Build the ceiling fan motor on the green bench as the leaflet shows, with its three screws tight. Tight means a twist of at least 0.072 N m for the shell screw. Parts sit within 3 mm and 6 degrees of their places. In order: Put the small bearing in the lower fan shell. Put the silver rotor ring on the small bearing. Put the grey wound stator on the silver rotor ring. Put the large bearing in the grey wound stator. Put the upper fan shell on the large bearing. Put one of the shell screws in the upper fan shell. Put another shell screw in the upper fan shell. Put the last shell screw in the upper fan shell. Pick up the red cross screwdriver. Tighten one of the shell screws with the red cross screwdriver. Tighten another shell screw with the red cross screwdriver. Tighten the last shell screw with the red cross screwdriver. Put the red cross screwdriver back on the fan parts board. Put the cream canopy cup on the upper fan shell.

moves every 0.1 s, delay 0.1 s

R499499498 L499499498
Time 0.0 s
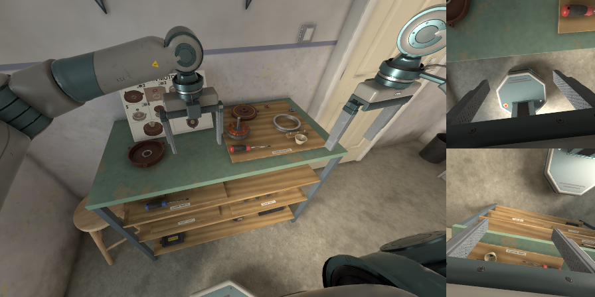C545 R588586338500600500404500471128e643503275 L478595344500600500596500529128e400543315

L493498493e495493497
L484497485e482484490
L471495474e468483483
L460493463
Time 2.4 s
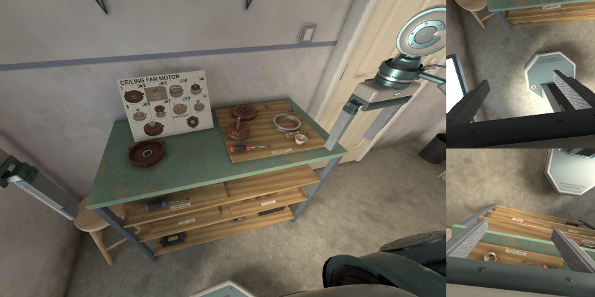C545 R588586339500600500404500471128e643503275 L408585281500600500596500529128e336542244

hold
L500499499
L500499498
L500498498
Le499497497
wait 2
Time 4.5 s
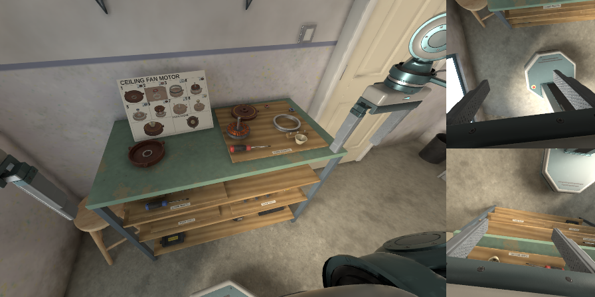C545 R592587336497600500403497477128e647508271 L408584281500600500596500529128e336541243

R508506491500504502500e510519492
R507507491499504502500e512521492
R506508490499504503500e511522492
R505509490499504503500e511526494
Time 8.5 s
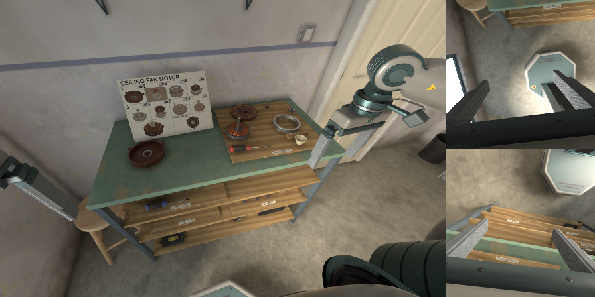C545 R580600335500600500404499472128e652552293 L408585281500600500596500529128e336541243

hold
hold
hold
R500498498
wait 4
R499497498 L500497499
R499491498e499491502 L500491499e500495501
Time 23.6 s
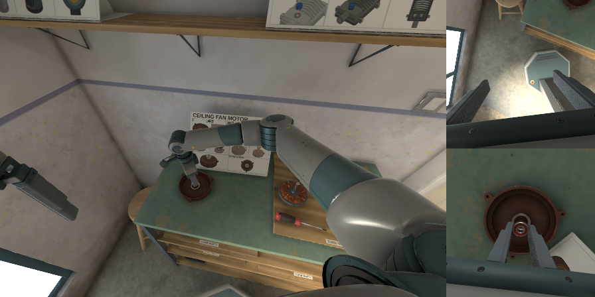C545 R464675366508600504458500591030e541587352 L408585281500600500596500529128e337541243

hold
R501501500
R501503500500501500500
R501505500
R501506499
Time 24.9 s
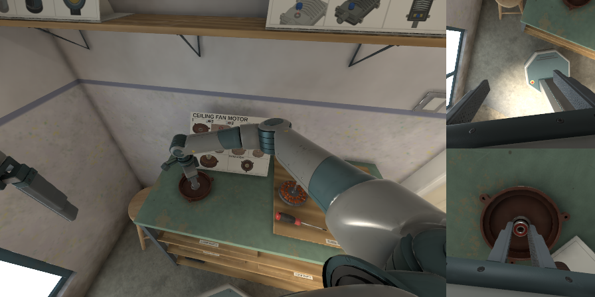C545 R464680366508600503459500591030e540590351 L408585281500600500596500529128e337541243

R501505500
R501505500
R501504499
hold
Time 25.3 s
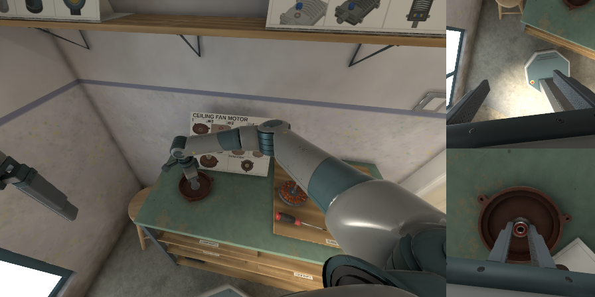C545 R464682367508600503459500591030e540591350 L408585281500600500596500529128e337541243

hold
hold
R501498499500500500540
R501497499500500500540
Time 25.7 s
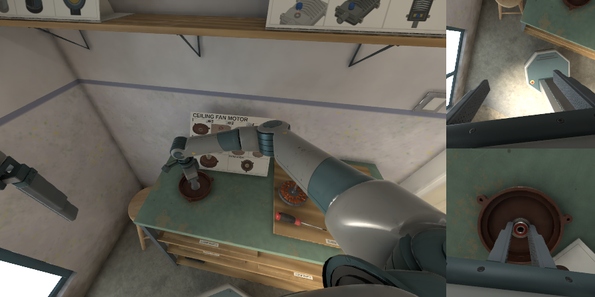C545 R464683367508600504459500591031e540592350 L408585281500600500596500529128e337541243

R501496499500500500540
R502494499
R505486499
R511477499
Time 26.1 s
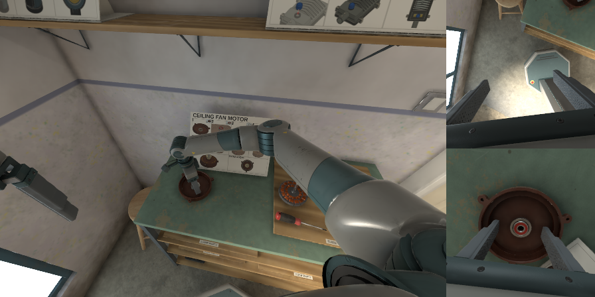C545 R464682366508600504459500591085e540591350 L408585281500600500596500529128e337541243

R527474496500500501500
R545477494
R561483491499500501500
R568488491499500501500
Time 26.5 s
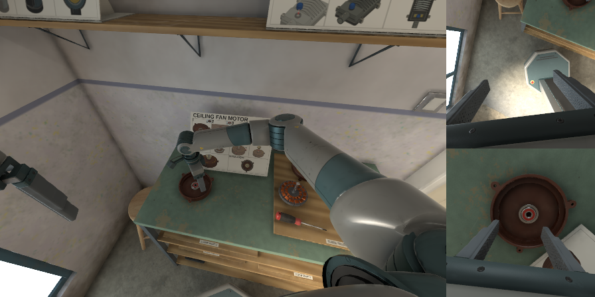C545 R474674365508600504459499591085e548587352 L408585281500600500596500529128e337541243

R572493490
R572497489
R572498489499500500500e568491490
R571499489e567491486
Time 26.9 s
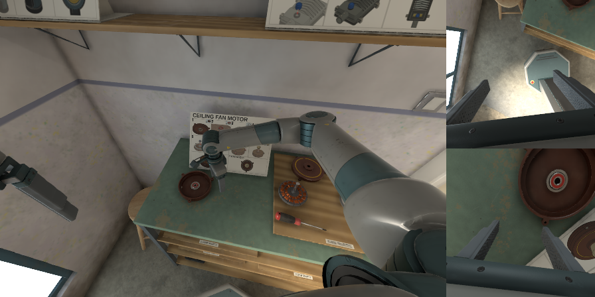C545 R496672362506600504458499591085e571585352 L408585281500600500596500529128e336541243

R572498490499500501500e567489482
R572499489
R572498489499500501500
R571498489
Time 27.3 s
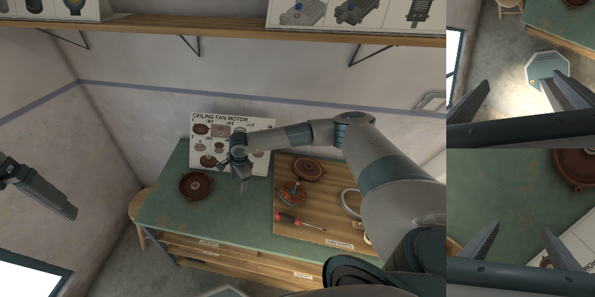C545 R519672359505600503458499591085e594581346 L408585281500600500596500529128e336541243

R571498490
R571498490499500500500
R571499489
R571499489499500501500
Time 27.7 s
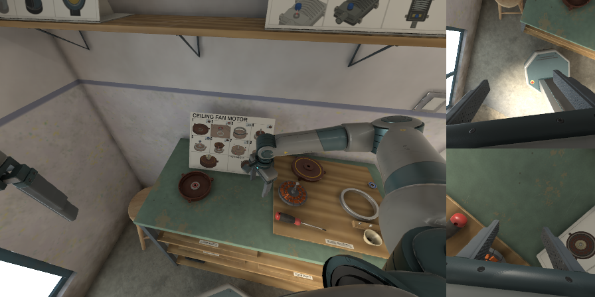C545 R542672356505600503458500591085e615578336 L408585281500600500596500529128e336541243

R571499489
R571498490
R571498490
R571498490
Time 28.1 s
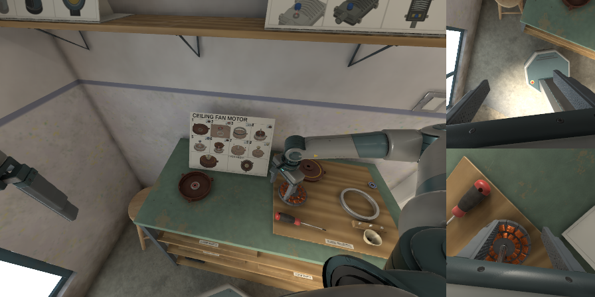C545 R565671353503600502458500591085e633573321 L408585281500600500596500529128e336541243

R571498489499500500500
R571498489499500501500
R570497490
R570498490
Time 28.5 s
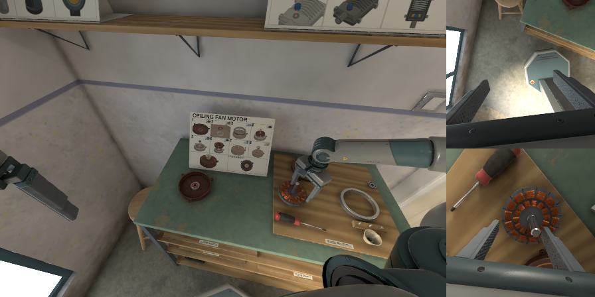C545 R588671349503600501458500591085e646567304 L408585281500600500596500529128e336541243

R571498490
R571498489500500500500
R571497489
R570498489500501501500e512486463
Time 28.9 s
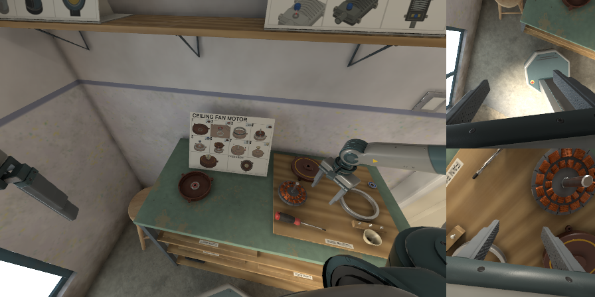C545 R611671346502600501458500591085e653561289 L408585281500600500596500529128e336541243

R570499490e510490467 Le500501501
R570501490e508493471
R567504490500500500500
R562508490
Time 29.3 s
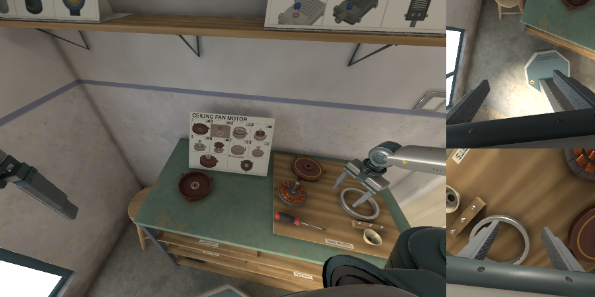C545 R634671343501600501459500591085e657556277 L408584281500600500596500529128e336541243

R548512492500500500500
R533514495500500500500
R518511496
R507506498500500500500
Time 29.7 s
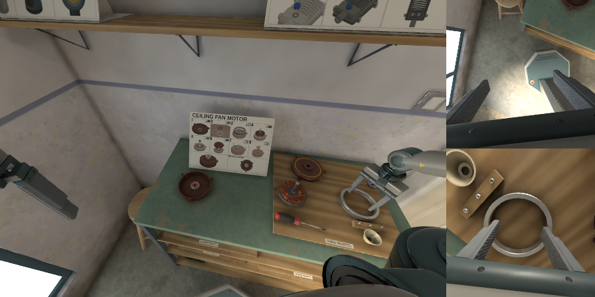C545 R650675341500600500459500591085e658555274 L408584281500600500596500529128e336541244

hold
hold
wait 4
R498498499
hold
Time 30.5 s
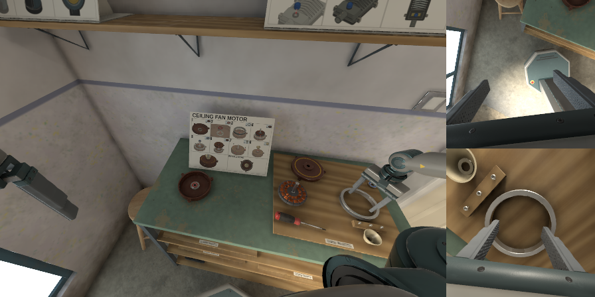C545 R651676341500600500459500591085e658556274 L408584281500600500596500529128e336541243

R498498499
hold
R499499499
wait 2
R500506499
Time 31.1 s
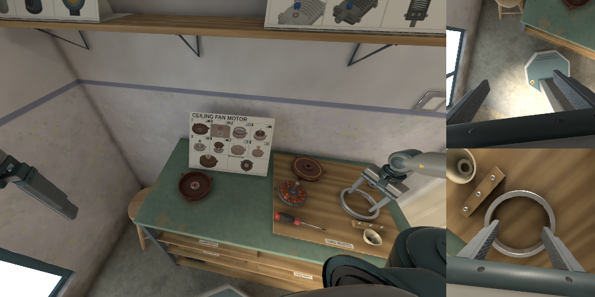C545 R650676341500600500459500591085e658556274 L408584281500600500596500529128e336541243

R500513499
R501518499
R501518498
hold
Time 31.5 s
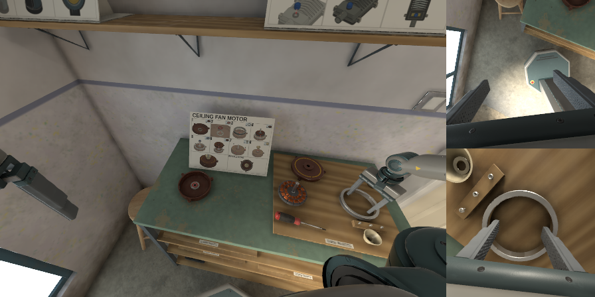C545 R651680341500600500459500591085e657557277 L408584281500600500596500529128e336541243

R500505498
hold
hold
R499499499
